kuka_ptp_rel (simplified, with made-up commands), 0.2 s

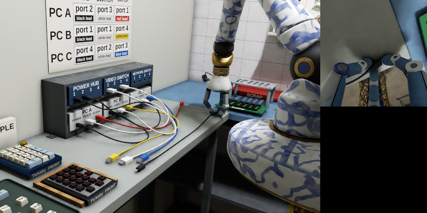R joints 17 37 -24 115 25 32 89, 393 -254 15, 0 -3 -100, -83 -55 2, 20, tips 0 -13 146, 23 14 145, -12 8 146. Torso joints 511. Base. Camera -35 862 383, 50 -82 -29, -84 -54 6

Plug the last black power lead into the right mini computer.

PTP_REL {A1 -7.32, A2 -0.97, A3 -4.33, A4 4.15, A5 -2.10, A6 -6.98, A7 4.90}
GRIP(3.8)
